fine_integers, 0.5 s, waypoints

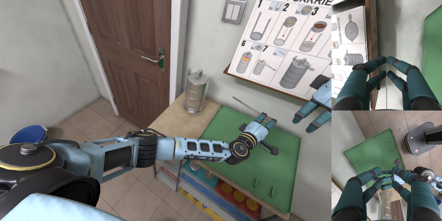R 559 -158 1154, 2 0 -100, -88 47 -2, 22, tips 19 -19 131, 19 19 131, -19 19 131, -19 -19 131. L 653 -101 1025, 94 -33 -1, 0 3 -100, 0, tips 19 7 130, 19 -8 131, -19 -8 131, -19 7 131. Base. Head 31 47. Camera 123 40 1487, 58 36 -73, 52 -85 0
55902,-15830,115369,-16077,26816,-206,2165,1859,-1878,13107,1857,1907,13109,-1857,1876,13113,-1857,-1911,13121,65282,-10097,102524,-10093,14692,-14288,0,1858,673,13050,1857,-798,13066,-1857,-767,13089,-1857,687,13146,0,0,0,5485,8180

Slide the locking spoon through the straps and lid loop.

49160,-20121,118236,-16154,26940,-78,2171,1859,-1894,13061,1857,1907,13105,-1857,1961,13112,-1857,-1900,13123,71904,-992,101378,-10805,13659,-13310,38,1849,115,12798,1857,156,12611,-1857,166,12676,-1857,-452,12619,-12,1,4,5482,8179
